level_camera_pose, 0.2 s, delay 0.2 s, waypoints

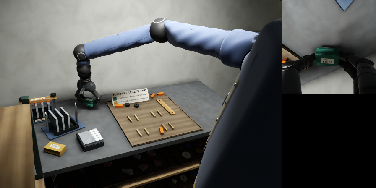R -288 747 1307, -1 94 33, -97 -9 23, 62, tips 0 -47 176, 15 37 177, -15 37 178. Camera 1654, 3 46 89, 100 -5 0
R428687577499594533403491523062t500500500i500500500m500500500

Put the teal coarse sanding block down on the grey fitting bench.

R425693582507592539402499518047t500521497i500483496m500486497
